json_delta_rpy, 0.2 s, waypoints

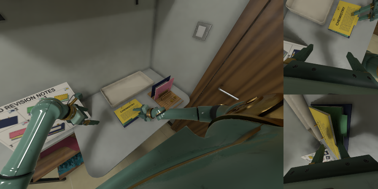R 435 -182 50, 68 50 -53, -58 -6 -81, 42. L 478 81 186, 15 -41 -90, -95 -30 -2, 110. Base. Head -31 50. Camera 110 -40 681, 55 -33 -77, -51 -86 0

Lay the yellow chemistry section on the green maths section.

{"right": {"position": {"x": -17.3, "y": -2.5, "z": -2.8}, "rotation": {"roll": -1.6, "pitch": 10.9, "yaw": 0.3}}, "left": {"position": {"x": -0.3, "y": 0.1, "z": 0.1}}}
